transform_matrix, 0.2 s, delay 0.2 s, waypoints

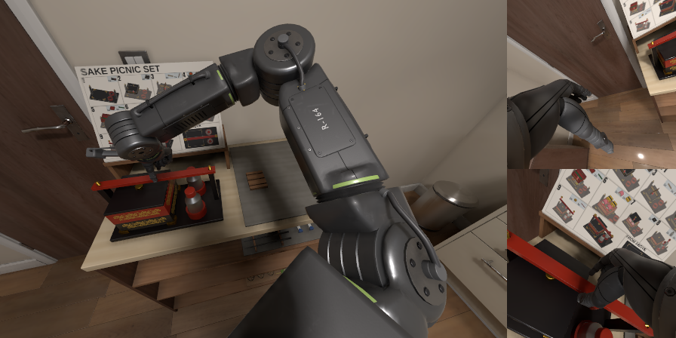R 563 -86 989, 7 15 -99, 86 -51 -2, 24, tips 12 14 105, 13 64 106, 6 36 60, -8 34 54, -18 33 48. L 429 343 1162, 0 0 -100, -100 0 0, 81, tips 13 10 103, 18 -89 104, 3 -90 105, -11 -90 102, -24 -88 86. Base. Head -42 43. Camera 115 -55 1328, 54 -50 -68, -67 -74 0
right matrix: 0.509 0.857 0.072 0.563 0.844 -0.514 0.152 -0.086 0.167 -0.016 -0.986 0.989; gripper: 0.024; thumb: 0.012 0.014 0.105; index: 0.013 0.064 0.106; middle: 0.006 0.036 0.060; ring: -0.008 0.034 0.054; little: -0.018 0.033 0.048
left matrix: 0.001 -1.000 -0.002 0.429 -1.000 -0.001 -0.001 0.343 0.001 0.002 -1.000 1.162; gripper: 0.081; thumb: 0.013 0.010 0.103; index: 0.018 -0.089 0.104; middle: 0.003 -0.090 0.105; ring: -0.011 -0.090 0.102; little: -0.024 -0.088 0.086
base: 0.000 0.000 0.000
head: -0.739 0.744

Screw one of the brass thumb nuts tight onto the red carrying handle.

right matrix: 0.512 0.856 0.068 0.563 0.843 -0.517 0.149 -0.086 0.162 -0.019 -0.987 1.005; middle: 0.005 0.036 0.062; ring: -0.008 0.034 0.056; little: -0.017 0.032 0.049
left matrix: 0.001 -1.000 -0.001 0.428 -1.000 -0.001 0.000 0.343 0.000 0.001 -1.000 1.162
head: -0.738 0.744
